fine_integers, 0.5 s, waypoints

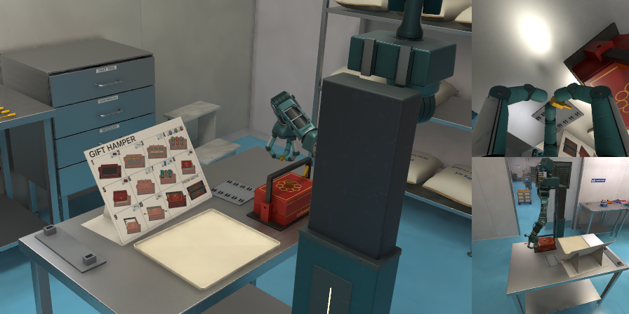R 288 529 115, -1 0 -100, -93 -36 0, 14, tips 0 -14 135, 14 8 136, -14 8 136. Base. Camera -1229 -620 936, 68 62 -40, 68 -73 4
28762,52937,11456,25914,-17717,-81,1392,0,-1419,13457,1374,794,13581,-1361,786,13552,0,0,0

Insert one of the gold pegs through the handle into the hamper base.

28553,52936,11523,25928,-17725,-46,0,0,-1463,13443,1076,652,13383,-1078,654,13378,5671,-12,-54
